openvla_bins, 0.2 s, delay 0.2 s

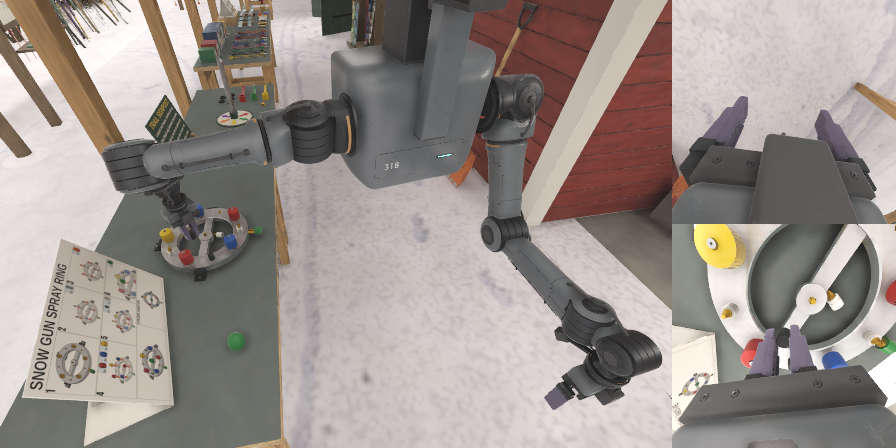R -488 34 1063, 3 72 69, 65 -54 53, 19. L 533 384 712, 3 73 69, -96 21 -19, 94. Base. Camera 832, -3 -73 -69

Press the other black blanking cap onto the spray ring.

103 113 151 128 128 128 0 128 128 128 128 128 128 255 128 128 128
